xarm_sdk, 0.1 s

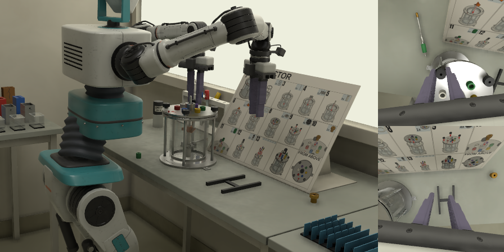R 459 -271 230, 0 0 -100, -14 -99 0, 35. L 423 55 210, 0 0 -100, 38 -92 0, 25. Base. Camera -644 -1647 607, 51 83 -24, 86 -52 4
right.set_servo_cartesian([459.3, -270.7, 230.3, 179.9, -0.1, -8.1])
right.set_gripper_position(233)
left.set_servo_cartesian([423.5, 55.3, 209.5, 179.8, -0.1, 22.4])
left.set_gripper_position(164)
base.move(0.0, 0.0, 0.0)

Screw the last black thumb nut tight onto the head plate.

right.set_servo_cartesian([459.2, -270.5, 230.6, 179.9, -0.1, -8.1])
left.set_servo_cartesian([423.0, 55.5, 208.5, 179.8, -0.1, 3.1])
left.set_gripper_position(1)
base.move(-0.1, 0.0, 0.0)
